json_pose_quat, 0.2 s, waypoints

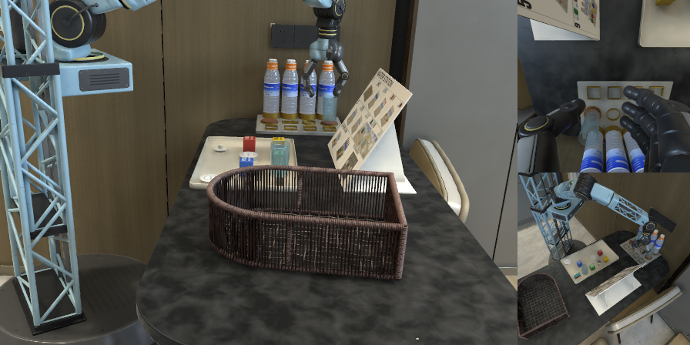R 851 -130 166, 0 1 -100, -81 58 0, 63, tips 0 -44 176, 30 42 178, 0 42 178, -30 42 178. Base. Camera -353 -1631 523, 50 80 -33, 85 -53 2
{"arm": {"position": [0.851, -0.130, 0.166], "rotation": [0.004, -0.456, 0.890, 0.004], "gripper": 0.063, "thumb": [0.000, -0.044, 0.176], "index": [0.030, 0.042, 0.178], "middle": [0.000, 0.042, 0.178], "ring": [-0.030, 0.042, 0.178]}, "base": [0.000, 0.000, 0.000]}

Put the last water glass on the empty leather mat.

{"arm": {"position": [0.800, -0.170, 0.172], "rotation": [0.000, -0.442, 0.897, 0.007], "thumb": [0.000, -0.043, 0.176]}}
